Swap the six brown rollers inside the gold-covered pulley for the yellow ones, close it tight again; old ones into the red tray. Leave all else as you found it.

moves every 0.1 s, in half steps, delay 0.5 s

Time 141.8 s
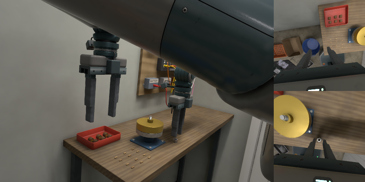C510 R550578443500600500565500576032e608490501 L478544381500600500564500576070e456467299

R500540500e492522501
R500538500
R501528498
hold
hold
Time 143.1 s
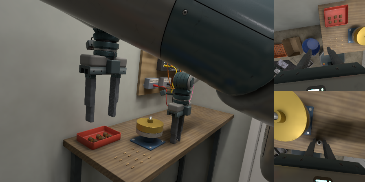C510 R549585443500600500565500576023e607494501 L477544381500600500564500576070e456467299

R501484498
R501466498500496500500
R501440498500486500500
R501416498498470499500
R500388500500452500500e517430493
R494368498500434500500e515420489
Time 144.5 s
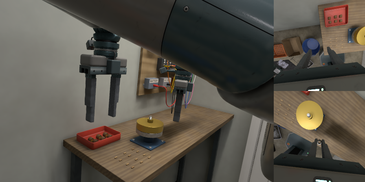C510 R546558442499600500525500597018e608478499 L478543381500600500564500576070e456467299

R473528495e475514492
R493520499e490508496
Re496506499
R503502500500500500500
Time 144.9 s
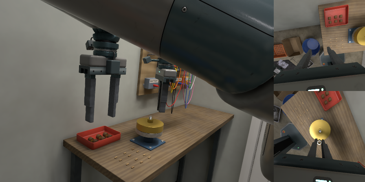C510 R527551439501600500481500598018e592476493 L477544381500600500564500576070e456467299

hold
hold
hold
R500500500
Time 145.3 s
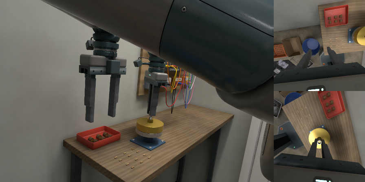C510 R519555437500600500471500596018e585478490 L477544381500600500564500576070e456467299

R500504500
R500508500
R503510500
R503510500
hold
R503504500
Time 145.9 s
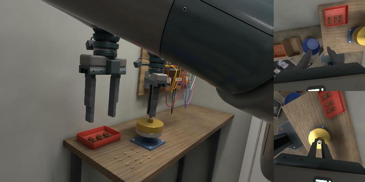C510 R519556437500600500471500596018e585479490 L477544381500600500564500576070e456467299

hold
R503500500
hold
hold
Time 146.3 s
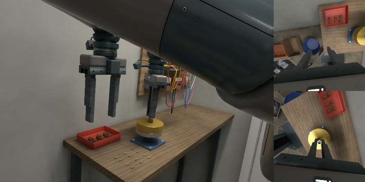C510 R519557437500600500471500596018e585480491 L477544381500600500564500576070e456467299

R503500500500546500500
R503500500500592500500e497488495
R503500500500632500500
R503500500500646500500
R503500500500652500500e497478492
R503500500500654500500
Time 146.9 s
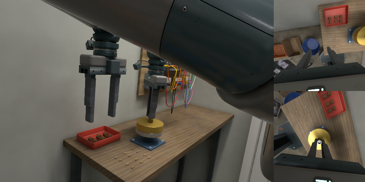C510 R519558437500600500474500597018e585480491 L477544381500600500564500576070e456467299

R503500500500654500500e499472492
R503500500500654500500
R501500498500654500500
R501500498500656500500e496474489
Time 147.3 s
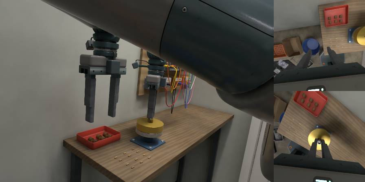C510 R519558437500600500545500589018e585477490 L477544381500600500564500576070e456467299

R501500498500656500500
R501500498500656500500
R501500498500654500500e496470486
R501500498500654500500
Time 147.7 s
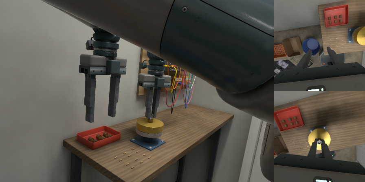C510 R519558438500600500593500537018e585473489 L477544381500600500564500576070e456467299

R501500498500654500500
R501500498500656500500e496466483
R501500498500656500500
R500500500500656500500
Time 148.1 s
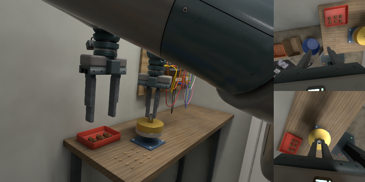C510 R519558438500600500585500447018e585468487 L478544381500600500564500576070e456467299

R500500500502654501500e494464479
R500500500502654501500
R500500500502654501500e492458472
R500500500500654500500
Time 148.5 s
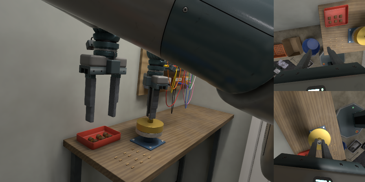C510 R519558437500600500518500402018e584462484 L477544381500600500564500576070e456467299

R500500500502656501500
R500500500502656501500e491454465
R500500500502656501500
R502500501500646500500
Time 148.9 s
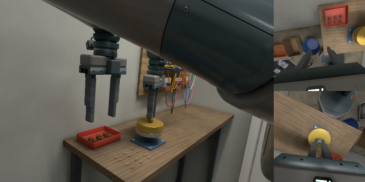C510 R519558437500600500448500415018e584458482 L477544381500600500564500576070e456467299

R502500501500608500500
R502500501500564500500
hold
hold
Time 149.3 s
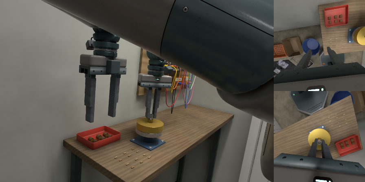C510 R519558437500600500400500492018e583449476 L477544381500600500564500576070e456467299

hold
hold
R502500501502494501513
R502500501502484501500
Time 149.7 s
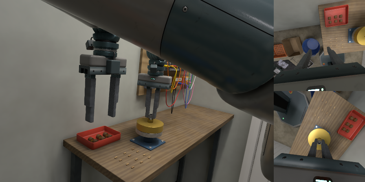C510 R519558437500600500407500537018e582445473 L477544381500600500564500576070e456467299

R503500500500442500500e499518513
R501498498500398500500
R503498500500362500500
R503498500500346500500
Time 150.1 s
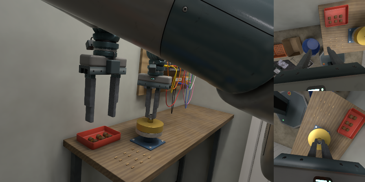C510 R519558437500600500408500539030e582445472 L477544381500600500564500576070e456467299

R503498500500342500500
R503498500500340500500e502552534
R501498498500338500500
R503498500500338500500
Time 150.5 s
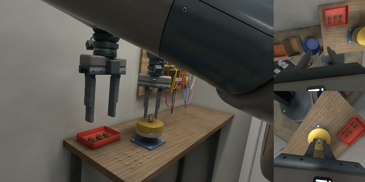C510 R519558437500600500400500508031e582446474 L477544381500600500564500576070e456467299

R503498500500336500500e500546524
R503498500500338500500
R502498501500338500500e501538520
R503498500500338500500
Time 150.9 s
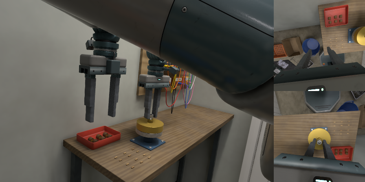C510 R519558437500600500436500423031e584456481 L477544381500600500564500576070e456467299

R501498498500336500500
R501500498500336500500e500538516
R501500498500338500500
R502498501500338500500
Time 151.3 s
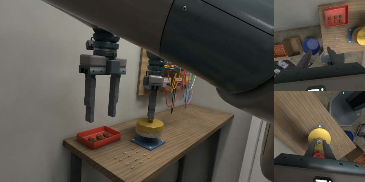C510 R519558437500600500508500400031e584461484 L477544381500600500564500576070e456467299

R503498500500338500500e501532511
R503498500500338500500
R501498498500338500500
R501498498500338500500e496530507
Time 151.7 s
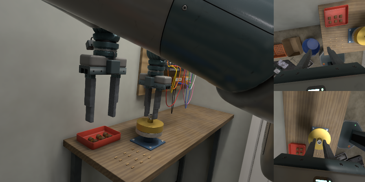C510 R519558437500600500587500451031e584468487 L477544381500600500564500576070e456467299

R503498500500340500500
R503498500500342500500
R503498500500344500500e496526505
R502498501500346500500
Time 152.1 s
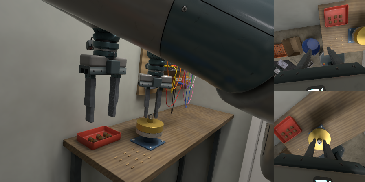C510 R519558437500600500597500525031e585472488 L477544381500600500564500576070e456467299

R500498500500382500500
R503500500502428501469
R501498498502470501500
R504500498502498501500
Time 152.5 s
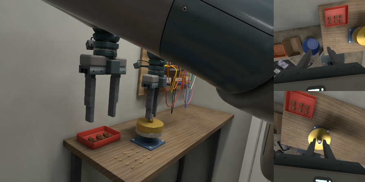C510 R519558437500600500544500590031e585477490 L477544381500600500564500576070e456467299

R503498500500542500500
R503500500500590500500e497486495
R503500500500628500500
R503500500500648500500
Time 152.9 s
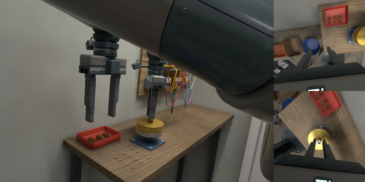C510 R519558437500600500485500599018e585480491 L477544381500600500564500576070e456467299

R503500500500654500500e497476492
R503500500500656500500
R503500500500656500500e496472489
R501500498500658500500
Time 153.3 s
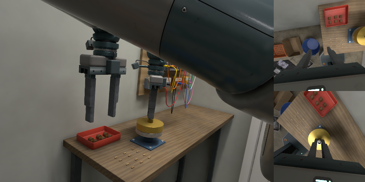C510 R519558437500600500519500598018e585478490 L477544381500600500564500576070e456467299

R501500498500658500500
R501500498500658500500e496472489
R501500498500658500500
R501500498500658500500
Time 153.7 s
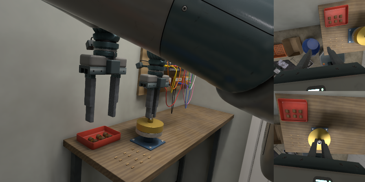C510 R519558438500600500585500552018e585474489 L477544381500600500564500576070e456467299

R501498498500658500500e496468486
R501498498499658502500
R501498498499658502500e497462482
R501498498500660500500
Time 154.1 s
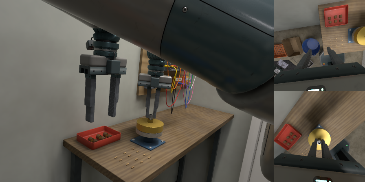C510 R519558438500600500596500470018e584470487 L478544381500600500564500576070e456467299

R500498500500662500500
R500498500500664500500
R500498500502664501500e494460476
R500498500502666501500
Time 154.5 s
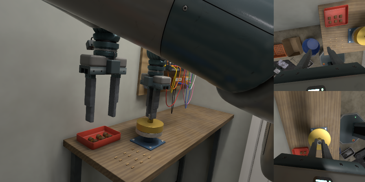C510 R519558437500600500541500409018e584464485 L477544381500600500564500576070e456467299

R500498500502666501500e494452468
R500498500502666501500
R500498500502666501500
R500498500502666501500e489448458
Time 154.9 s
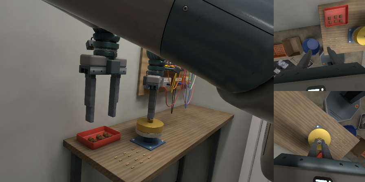C510 R519558437501600500467500406018e584460483 L478544381500600500564500576070e456467299

R502498501502654501500
R502498501502610501500
R502498501500564500500
hold
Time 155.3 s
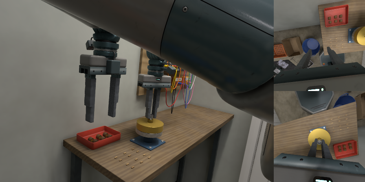C510 R519558437500600500403500477018e583451477 L477544381500600500564500576070e456467299

hold
hold
hold
R502498501502494501513
